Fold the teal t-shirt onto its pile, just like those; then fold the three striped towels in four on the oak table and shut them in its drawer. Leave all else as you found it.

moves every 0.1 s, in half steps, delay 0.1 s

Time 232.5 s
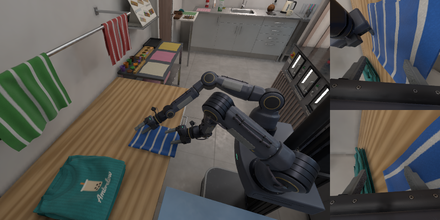C543 R458695406417545468534587536080e569627450 L506695394411545510541587474080e551597358

R510472500492510502500 L502480500502500500500
R525480502490516502500e498444482 L503484495506500499500
R540482512488520503500e502438483 L504490489508500500500
R559484517486524503500 L508492480510500500500
R574486520484524504500 L512494471513500501500
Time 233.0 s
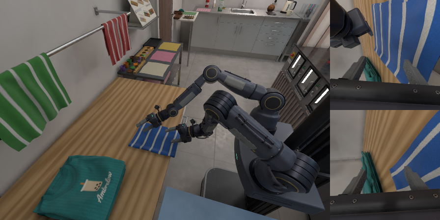C543 R463688407413542473536590526080e569613447 L506691394412545512542588477080e552593356

R589490523484526502500 L514494462515498501500
R595492521484526502500 L516496455512498499500
R596494517486526503500 L518496455514500499500
R595498511488522503500e518480514 L520496454515500501500
R593500503490518502500e516488517 L521500458511502502500
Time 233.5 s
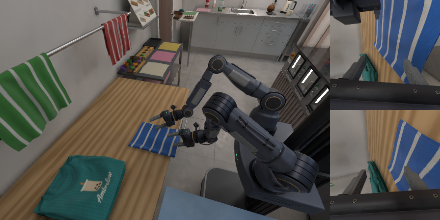C543 R482686413409538486538592507080e574600448 L509690386411544516542590486080e549592350

R592500498494514501500e517490519 L522502462505504503500
R593502493496512501500 L525506464503506503500
R590502490496510501500 L525508466501506504500
R588504488494510501500 L525512466501506504500
R585506487494510501500 L523514468501506504500e494526512
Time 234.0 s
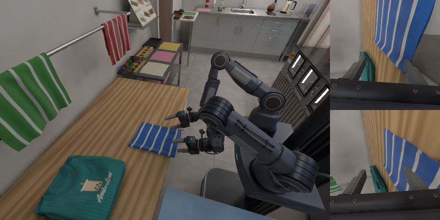C543 R508686415407537498537593495080e578597452 L516691375411540522539591491080e546594348

R582512483 L520516473501506504500e492528512
R580518480498504500500 L518516480501506504500
R569526480e485552507 L514518482
R560532482 L513520483
R544536486498502502500 L509520488
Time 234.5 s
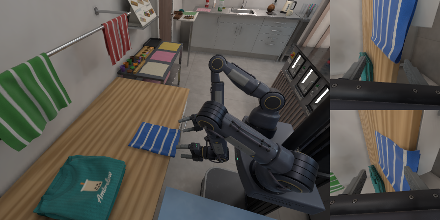C543 R528690412407537502536593490080e576604453 L521695369411538527536593489080e544601350

R530538489 L508522490
R519540492 L506520492
R511538495 L505518493
R505524497 L503510495
hold
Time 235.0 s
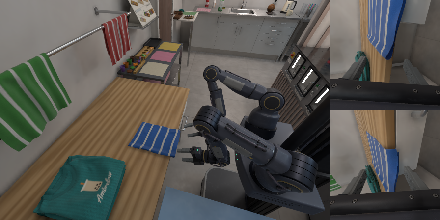C543 R535699410407536502535593489080e572618453 L523700367411538527536593489080e542608351

hold
L502498500
L500498500
R492502502 L493502504
R482504504 L483504508
R473508506 L476508512
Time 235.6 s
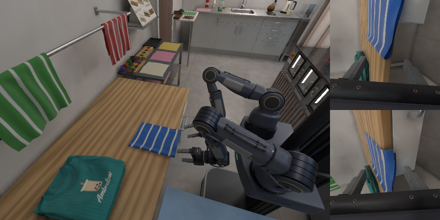C543 R535702410407536503535593489080e571619452 L522701367411538527536593489080e542608351

R467510508 L471510515
R465512510e501496504 L467512518
R465510510e503500505 L467510518
R471508507 L474508514
R477508505 L480506511
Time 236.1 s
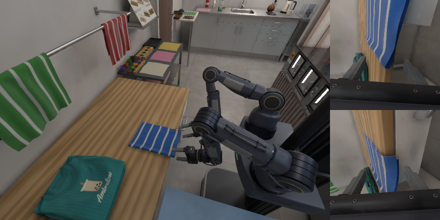C543 R527704412407536503535593489080e571618453 L514704371411538526536593489080e541608350

R488502503 L489502505
hold
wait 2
R502498500500500500460 L502498500500500500460
R502498498500500500460 L502498500500500500460
R502500498500500500460 L502498500500500502460
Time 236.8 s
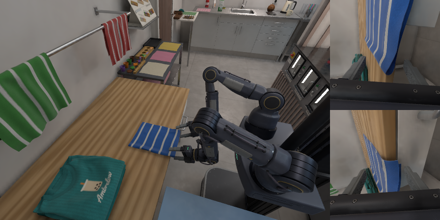C543 R523705413407536502536593489080e571618452 L511705372411538526536593489080e541609350

hold
L502500500500500500460
R502498500502500500460 L502500500500500500460
R502498500502500500460 L502498500500500500460
R502498500500500500460 L502498498500500500460
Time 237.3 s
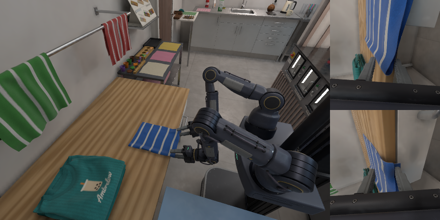C543 R523706413407536503536593489041e571618452 L511705372411537526536593489040e541609350

hold
hold
hold
hold
hold
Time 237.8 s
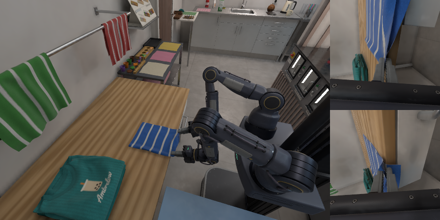C543 R523706413407536503536593489006e571618452 L511705372411537526536593489003e541609350

hold
R500498498500500500540
R500498498500500500540
R502498500500500500540
R502498500500500500540
R502498500500500500540
R502498498500500500540
R502498498500500500540
